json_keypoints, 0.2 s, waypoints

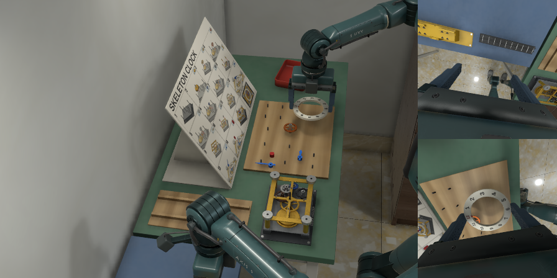R 392 -371 79, 0 0 -100, -100 -1 0, 99. L 515 307 173, 0 0 -100, 0 -100 0, 110. Base. Camera 323 913 1139, 21 -70 -68, -97 -22 -7
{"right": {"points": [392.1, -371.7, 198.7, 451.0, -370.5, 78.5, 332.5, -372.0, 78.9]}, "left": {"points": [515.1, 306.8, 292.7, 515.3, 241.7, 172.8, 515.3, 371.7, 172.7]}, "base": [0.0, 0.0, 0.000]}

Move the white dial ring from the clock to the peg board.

{"right": {"points": [390.8, -389.6, 167.6, 444.8, -389.0, 47.5, 336.2, -390.3, 47.7]}, "left": {"points": [515.2, 306.8, 292.5, 515.3, 241.8, 172.5, 515.3, 371.8, 172.5]}, "base": [-0.2, 0.0, 0.000]}
